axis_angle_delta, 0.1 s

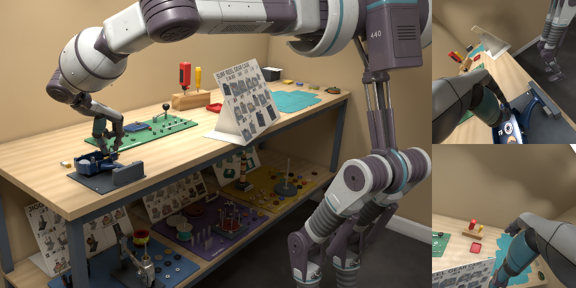R 597 68 567, 0 0 -100, 100 0 0, 119, tips 21 -14 152, 30 130 154, 6 130 155. L 301 755 85, 1 -1 -100, -40 92 -1, 7, tips 22 -39 153, 23 -78 155, 8 -55 92. Base. Camera -923 989 584, 83 -42 -37, -44 -90 3

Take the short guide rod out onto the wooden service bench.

right position: 0.0 0.0 0.0; thumb: 0.0 0.0 0.0
left position: 0.0 0.0 -0.3; rotation: 0.86 -0.34 -0.38 0.1; gripper: 0.8; thumb: 0.0 0.1 0.0; index: 0.0 0.0 0.0; middle: 0.0 0.0 0.0
base: 0.0 0.0 0.0
